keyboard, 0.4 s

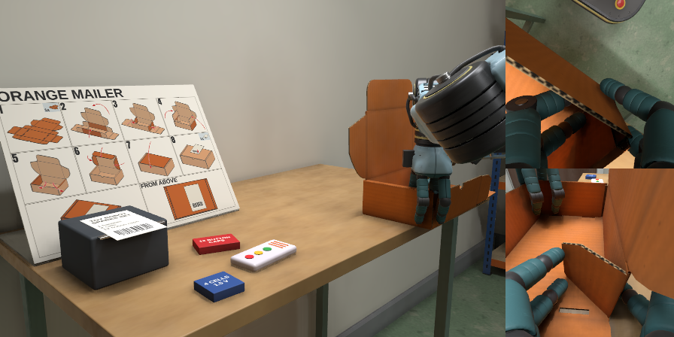R 375 246 1024, -64 30 -70, -74 -4 67, 48, tips 18 -32 131, 19 32 131, -19 31 131, -19 -32 131. L 326 254 827, 1 100 1, -15 1 -99, 8, tips 20 17 128, 19 -7 124, -19 -11 126, -19 18 129. Base. Camera 1057, 0 19 98, 100 1 0

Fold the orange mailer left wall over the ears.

R> x15 L> a1 z40 thumb -2 13 3 index 0 -22 6 middle 0 -19 4 ring 0 11 2
